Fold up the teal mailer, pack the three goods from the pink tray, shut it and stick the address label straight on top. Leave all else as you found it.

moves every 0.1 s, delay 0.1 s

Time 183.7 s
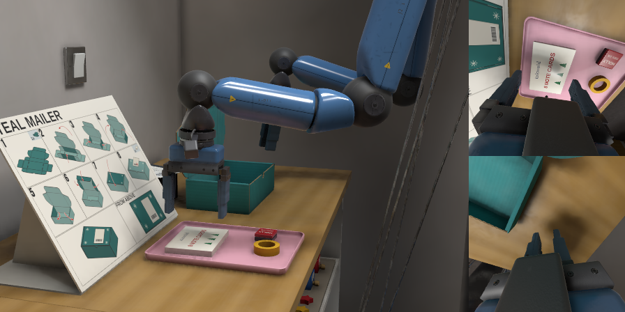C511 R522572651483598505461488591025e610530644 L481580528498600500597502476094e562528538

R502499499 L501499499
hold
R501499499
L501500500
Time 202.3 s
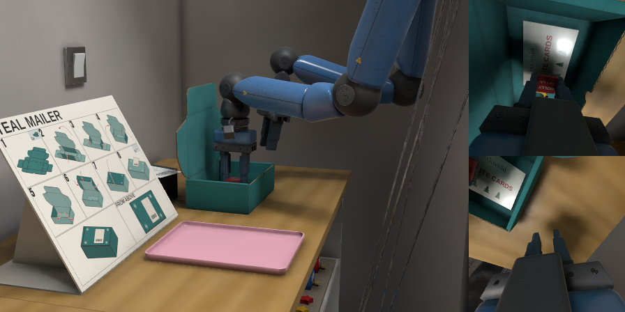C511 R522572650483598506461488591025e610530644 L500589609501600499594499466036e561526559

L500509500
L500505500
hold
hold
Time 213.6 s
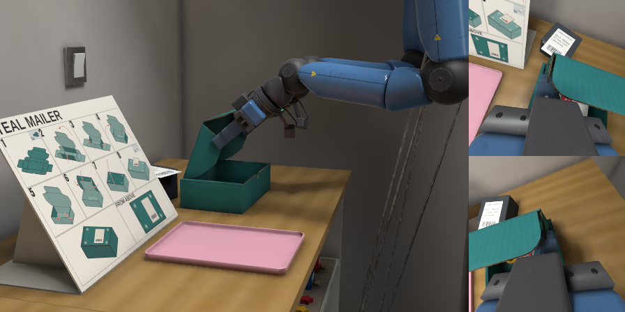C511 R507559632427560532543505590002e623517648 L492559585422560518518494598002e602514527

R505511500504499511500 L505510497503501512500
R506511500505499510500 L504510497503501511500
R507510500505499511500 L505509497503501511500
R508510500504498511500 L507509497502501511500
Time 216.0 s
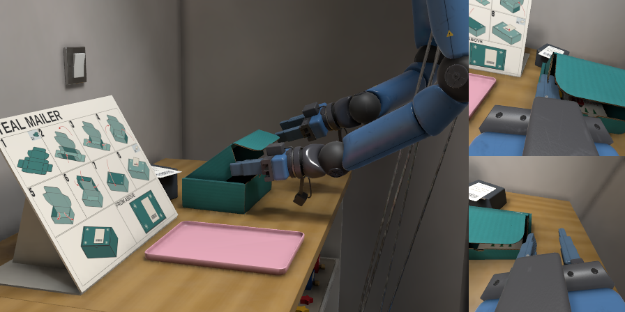C511 R528555636420539546527455585054e633514660 L498571583406516529529496596002e603514524

R480481466511486472500
R478489461511481471500
R478494460511476470500
R479501460511470469500
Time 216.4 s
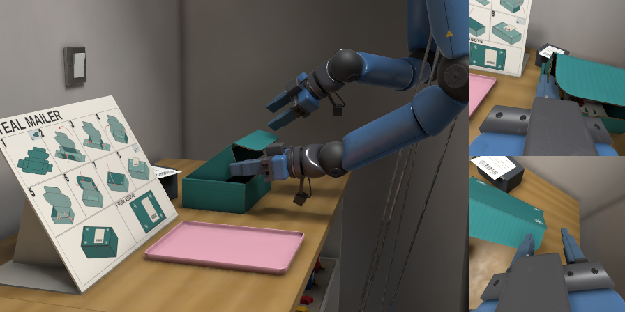C511 R520548622433564537484439578053e619517648 L498571583406516529529496596002e603514524

R480507460511465468500
R481510460510461469500
R482511462507460471500
R486516477502474479500
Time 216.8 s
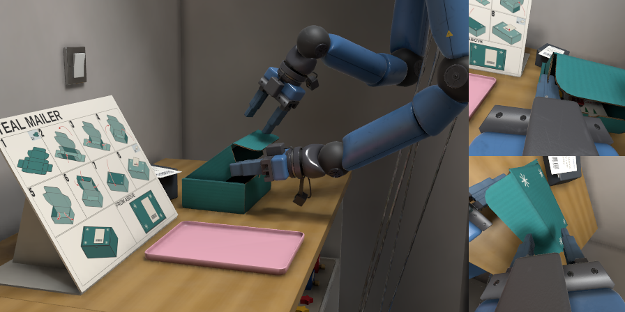C511 R511551604455587517423452542053e600516635 L498571583406516529529496596002e603514524

R491521494498491487500 L500500500501500500522
R496520502497498489500 L502499500
R497513503496500489500 L504499499
R498507502497500493500 L507498498
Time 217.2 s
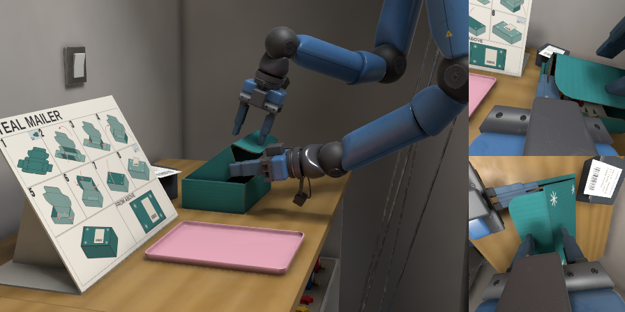C511 R507559601473596509409472530054e592514633 L498571582406517529529496596002e603514524

R499503501499500498500 L510497495
R500501500 L517495482500500501500
L521494470499499500476
L510496470497493498500
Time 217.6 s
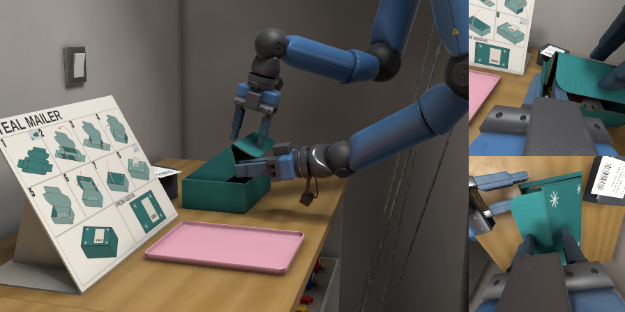C511 R507560601477597507408476530054e591514632 L504570577406516529528496596024e610511519

L494499476493486497500
L486501479492483494500
L484502480492483489500
L484502480493483486500
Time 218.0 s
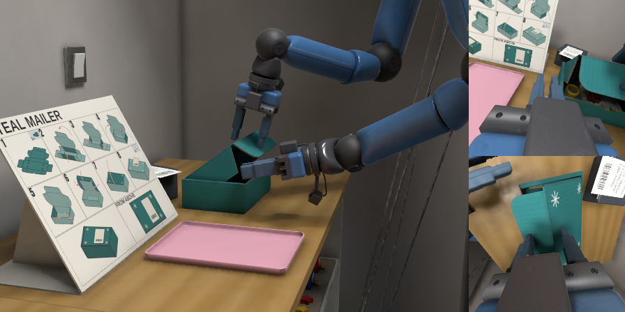C511 R507560601477597507408476530054e591514632 L502569566403525508509504600000e609511518

L484502481496484483500
L484503484499485480500
L483504496501491477500
L482505509504498475500
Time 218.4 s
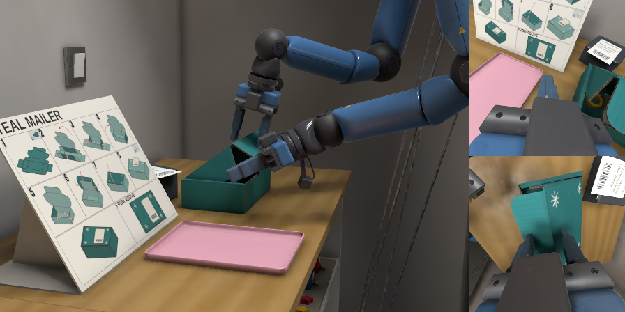C511 R507560601477597507408476530053e591514632 L495570558414550485488509599000e605513526

L485506519508505475500
L490506524510511476500
L495505526513517478500
L499505527516521481500
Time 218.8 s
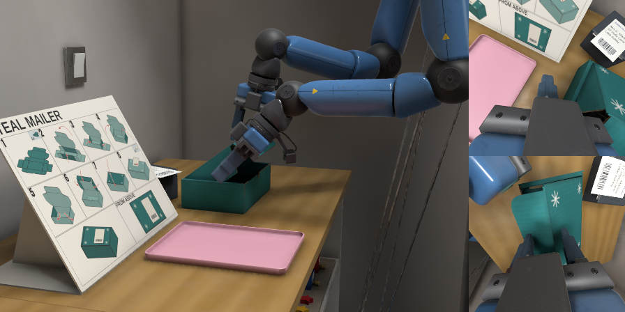C511 R507560601477597507408476530054e591514632 L489573567437578500501500600000e597516535

L501504528519524486500
L502504528523526490500
L502503524522524493500
L501501513513514497500
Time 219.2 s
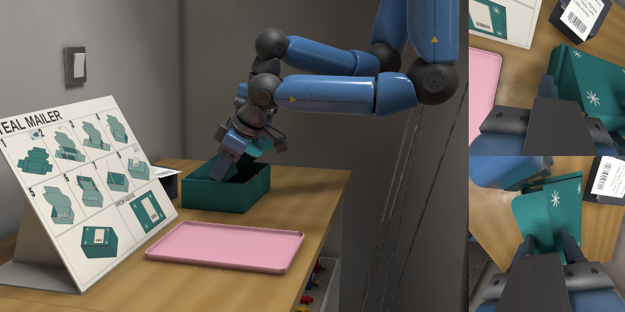C511 R507560601477597507408476530053e591514632 L489574578462581544532468589000e589517540

hold
L501500501
hold
hold
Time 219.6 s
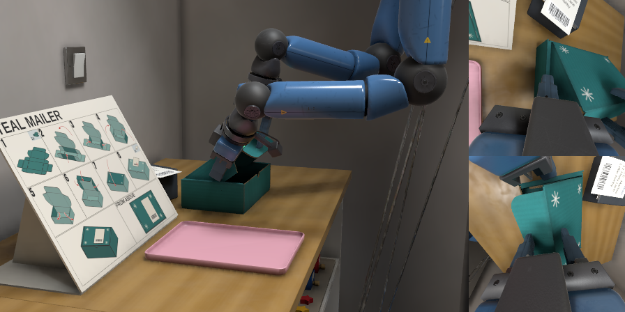C511 R507560601477597507408476530053e591514632 L489574580467578552539461583000e587517540

hold
L499504501
L498510502
L498516501
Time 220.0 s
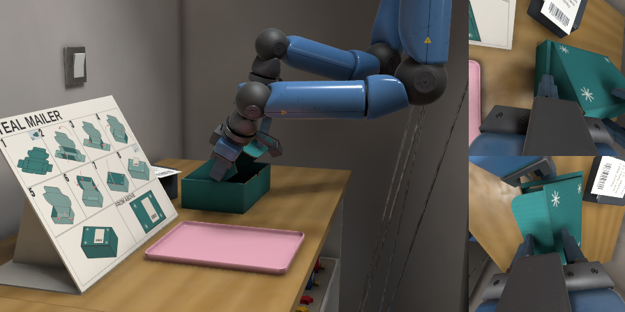C511 R507560601477597507408476530054e591514632 L489576581467579552539461584000e587517540

R500501500 L499519500
R496508502501500502500 L501520499
R491515503502500503500
R486516504502500504500 L501520499498500498500
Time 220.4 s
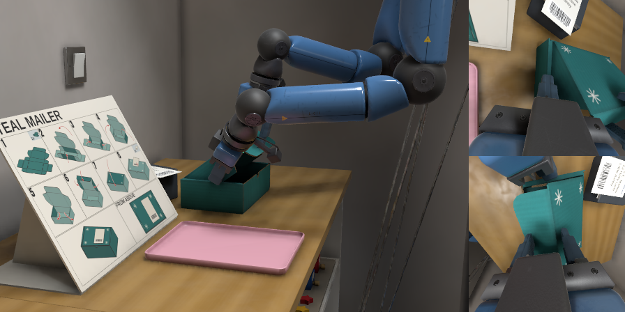C511 R507561602475596508409473530054e591513633 L489577581465576554539460583000e586517540

R484514504502500506500
R485512504502500507500
R488510503502499506500
R491506502
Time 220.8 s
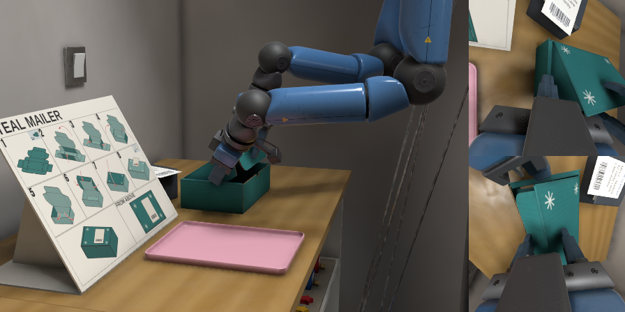C511 R503566603466594511411465529054e593514633 L489577581465576555539459582000e586517540

R493503501501500501500
hold
hold
R495502500
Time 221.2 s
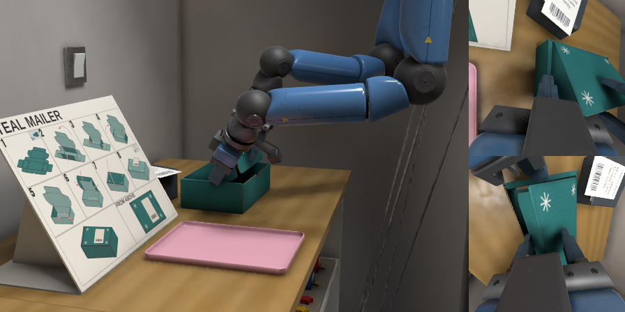C511 R502567603465593512412463529054e593514633 L489577581465576555539459582000e586517540

R496504500
R498510499
R500515499
R502517498500501500500
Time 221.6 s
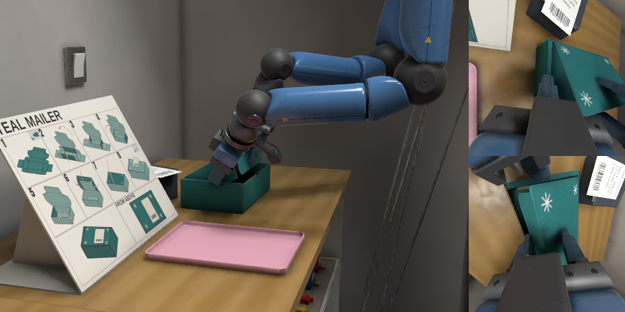C511 R503569603464593512412462529055e594514633 L489577581465576555539459582000e586517540

R506516497
R514512495
R518511493
R513516495
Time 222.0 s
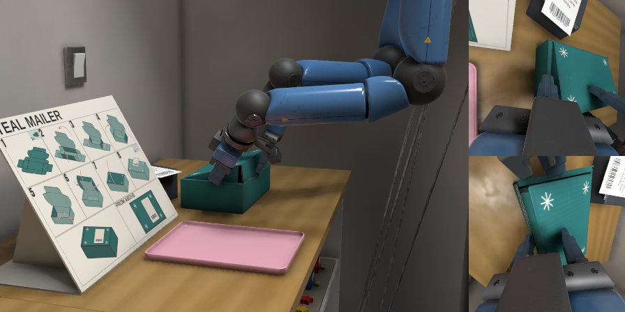C511 R509574601463592512412461529054e598515635 L488577581465576555539459582000e586517540

R505520497
R500521499
R498517500
R497510500
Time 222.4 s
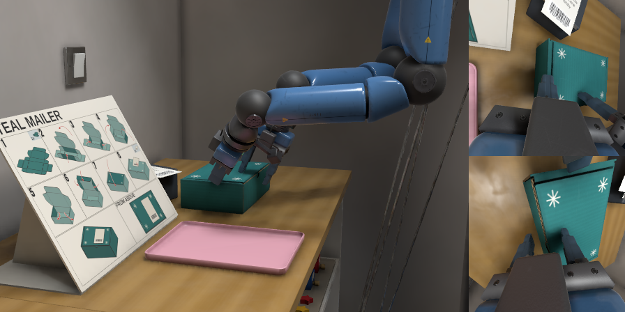C511 R511581600464592512412462529054e599515635 L488577581465576555539459582000e586517540

hold
hold
R502504498 L505518498
R507503497 L511516496
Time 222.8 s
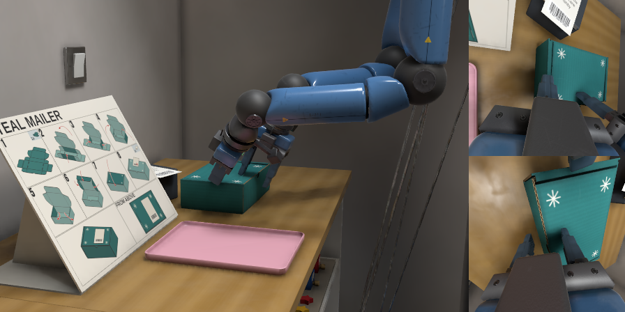C511 R511582600463592512413461529055e599516635 L489577581464576555539459582000e586517540

R516504494 L520516493
R522504492 L528516491
R521503493 L528516492
R516503496 L522516494
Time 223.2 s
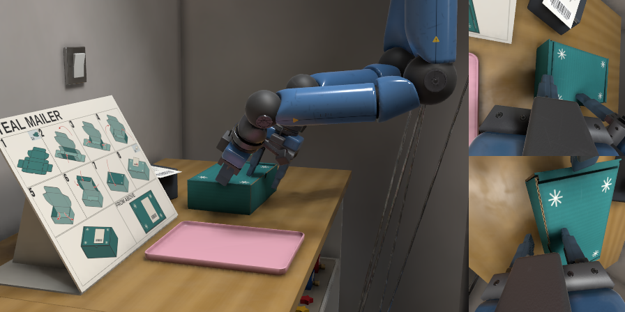C511 R519582597463592512413461529054e604516637 L496577578464576554539460583000e594517539

R508503498 L514516496
R502499500 L509512497
R500480500 L507493497
R499459502499501499460 L506473497496503499540
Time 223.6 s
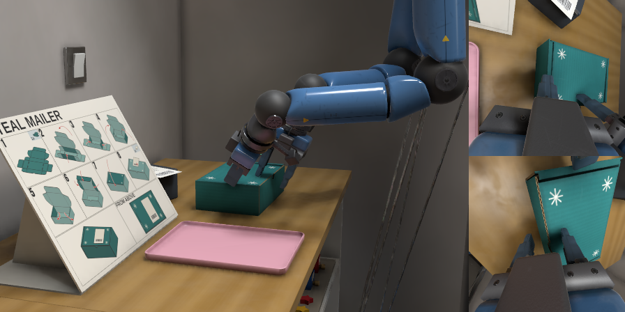C511 R520579597464593512412462529053e606517638 L499576577466577553539460583000e597516539

R496463519498505496460 L490471501491515515540
R491481538497510493460 L480486506484528529540
R487490547496512492460 L473496509480533535540
R486491549495512491466 L471499509478534536540
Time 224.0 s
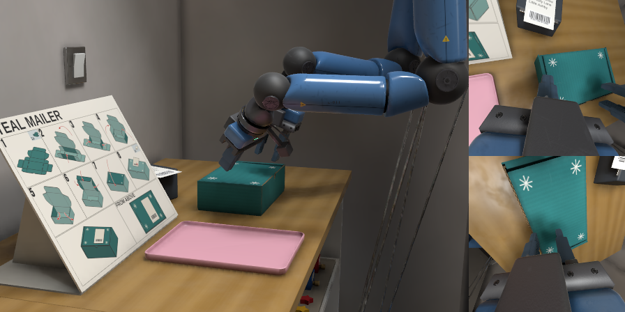C511 R517567611474596511414471541019e604517639 L491568579456574551574496568000e595517539

R485491548495511492500 L470499509477533535540
R486492547495511492500 L471499508475531535540
R488492547494511492500 L472498508474530535540
R489491544494509493500 L473498508472529534500
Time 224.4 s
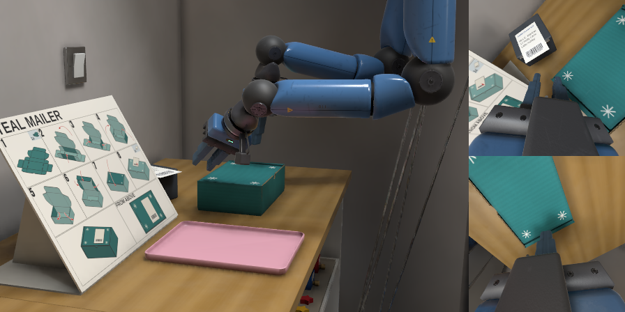C511 R511564632488599506419487558000e597516641 L478568583443566550581556518041e589517539

R493494527496505496500 L473498508470528534500
R498499509499502498500 L475498508471525531500
L485499505482515520500
L496500500494505507500
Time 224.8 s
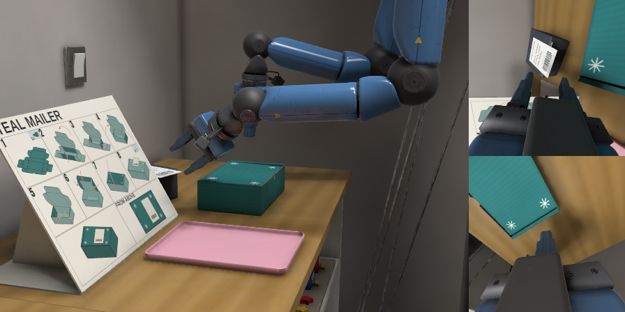C511 R509562639492600502422492562000e593515643 L468567587434558547548582467052e583517540

L500500499
hold
hold
hold
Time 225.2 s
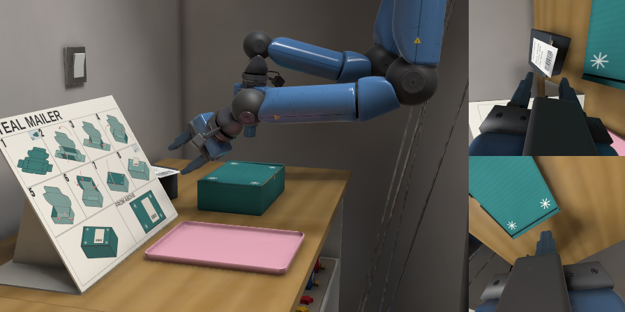C511 R509562639492600503422492562000e593515642 L468567586433558547547582467052e583517540

L494511506
L486521512500501500500
L479516517
L476507518500501500460
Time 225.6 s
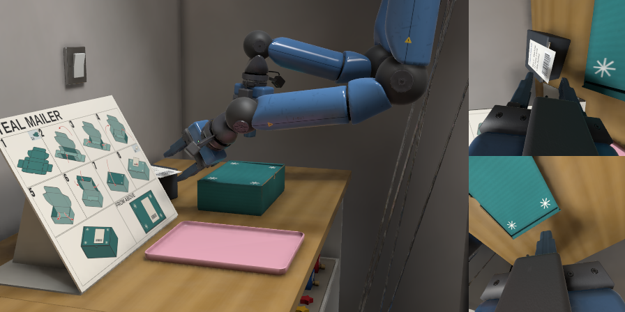C511 R509562639492600503422492562000e593515642 L463573591434558548547582466052e576517543

L483502512500500500460
L493500506500500500460
L498499502
R501499500 L499498500500500500460
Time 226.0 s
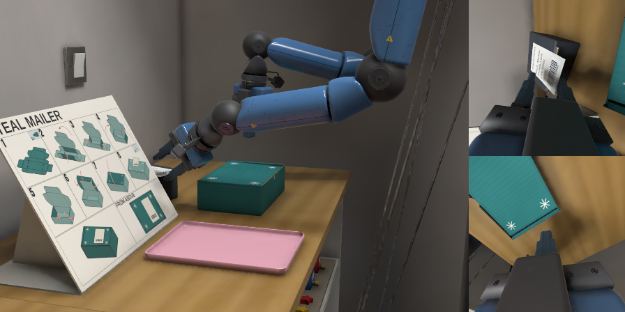C511 R509562639492600503422492562000e593515642 L457573595434558548546582466029e570516544

L500499499500500500471
L500500500
hold
L500498500
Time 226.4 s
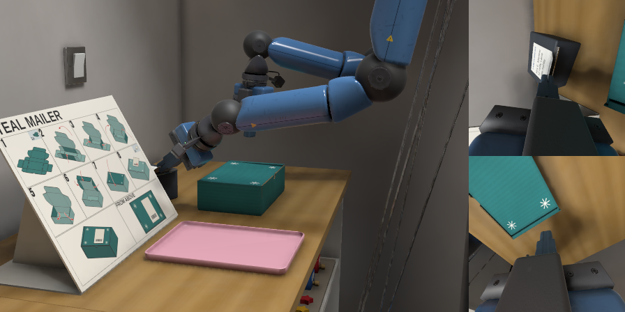C511 R509562639492600503422492562000e593515642 L458573594434558548547582466000e570516544

L500492500
L502486499
L506475496
L509465493
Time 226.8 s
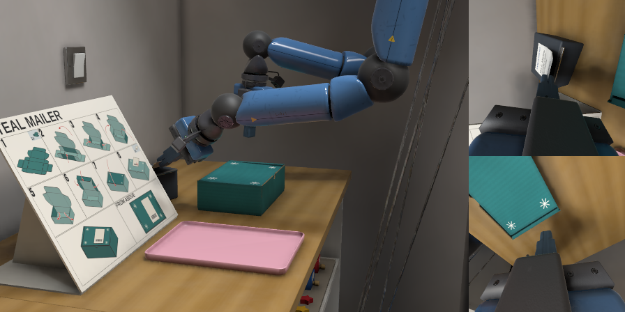C511 R509562639492600503422492562000e593515642 L459567594434558548546582466000e573517543

L510463493
L509467494
L505480497
L502494499
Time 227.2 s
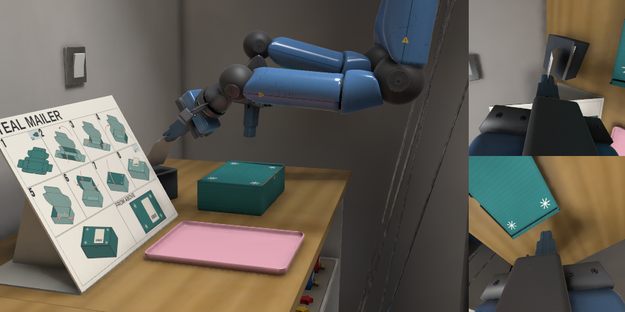C511 R509562639492600503422492562000e593515642 L462553591434558548547582466000e578517542

hold
hold
R499500499 L516483505501494500500
R498500499500499500500 L535468510501489499500
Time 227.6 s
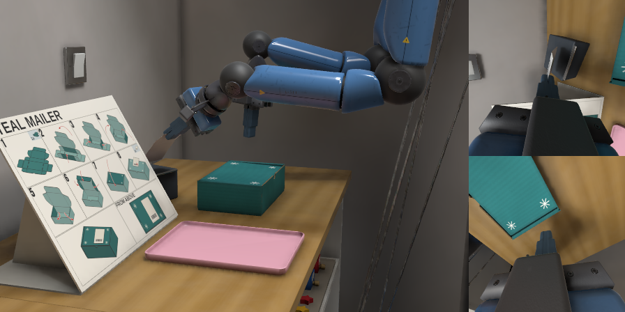C511 R509562639492600503422492562000e593515642 L465551592433558546548582468000e581517541

L549474514500489498500
R501499500 L555487516500490497500
L558496516501491497500
L557501516502492498500
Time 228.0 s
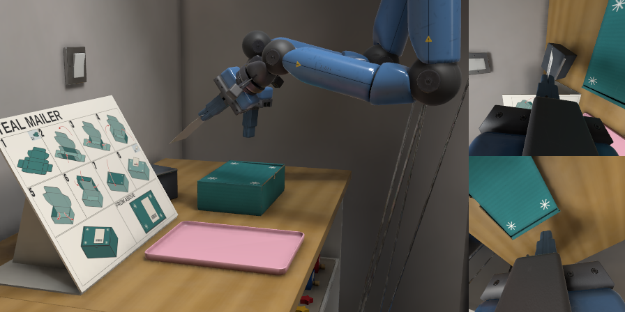C511 R509562639492600503421492561000e592515642 L488543598428560535555580477000e595516532

L556506516501493499500
L554512516501495501500
L546528514499495503500
L535540510497495503500
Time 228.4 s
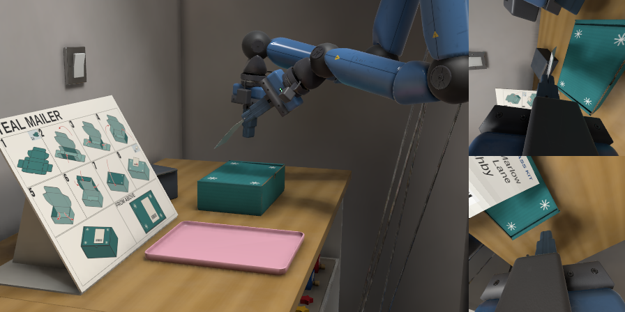C511 R509562639492600503421492561000e592515642 L510549605424558528556581482000e596514519

L519528506498497502500
hold
L501501501
hold
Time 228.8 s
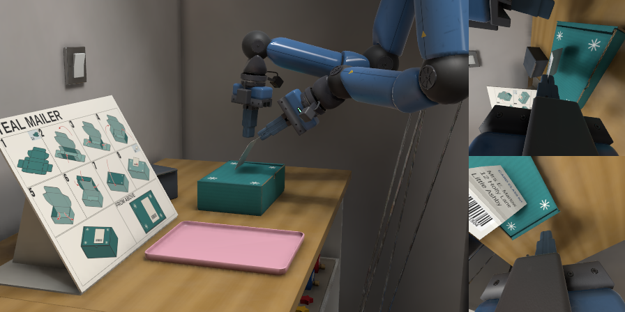C511 R509562639492600503421492561000e592515642 L515556606422557525555582483000e593514519

R499500497500499500500 L501501499
R494501488500493499500 L501506499
R488503479500486498500 L501513499
R485504474501482498500 L501521500
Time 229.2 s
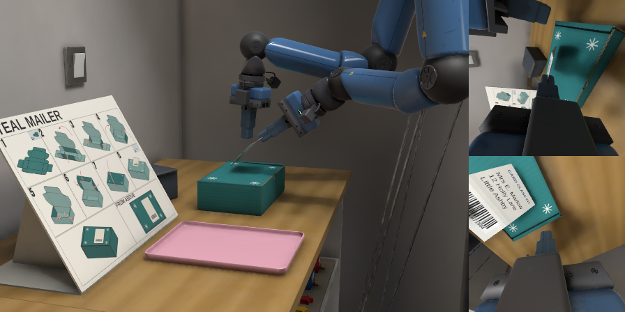C511 R506563634493600502415493552000e589514641 L516559606422557525555582483000e593514518

R484505473501482497500 L500527500
R486508473500486498500 L500528500
R489511474500490499500 L500526500
R493515476500494499500 L501521500
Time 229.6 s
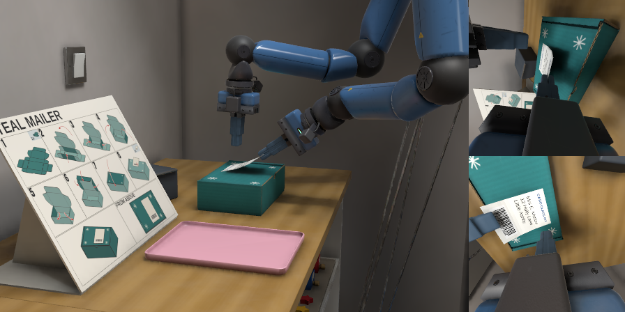C511 R500567622496600502406496532000e581511637 L515571606422557525555582483000e592515521

R495517478 L501515500
R497520487 L500507500
R499520496 L500502500
R500518500
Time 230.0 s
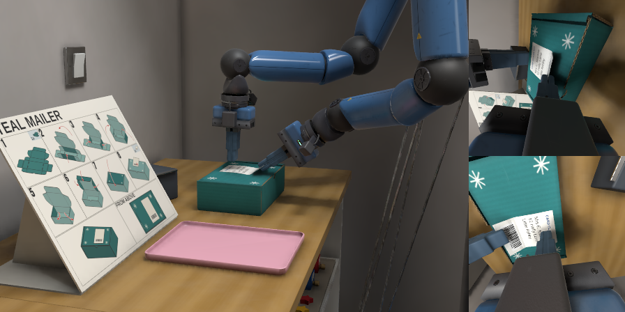C511 R498575616497600502405496531000e578509635 L516575606422557525555582483000e591515522

R500514500
R500507500
R500504500 L500500500500500500516
L501499500
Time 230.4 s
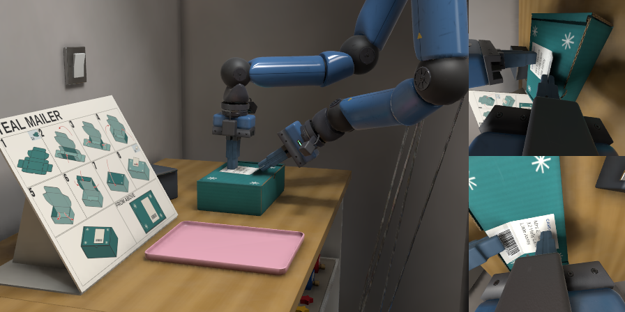C511 R498578616496600501405496531000e577509635 L516575606422557525554582483000e591515522

L502498499
hold
L503498499
L505496499
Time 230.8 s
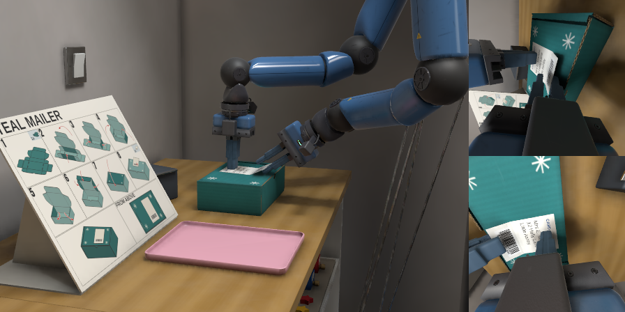C511 R498578616497600501405496531000e577509635 L516575606422557525554582483016e591515521

L505495498
L509492497
R501503500 L514487492500500499500
R503499499 L512484476499500495500
